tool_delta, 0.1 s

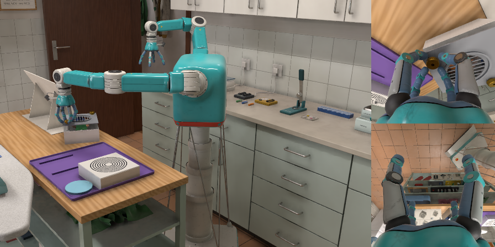R -199 423 2395, 0 100 0, -9 0 -100, 126, tips 0 -73 123, 72 0 123, 0 72 123, -72 0 123. L -555 594 1786, 1 100 -1, -63 1 77, 33, tips 0 23 123, 23 0 123, 0 -23 123, -23 0 123. Base. Camera 710, 0 32 95, 100 -1 0

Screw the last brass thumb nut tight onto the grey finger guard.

R500500500i500500500r500500500 L500500500499500446500t500499500i500500500m500500500r500500500 B500500500
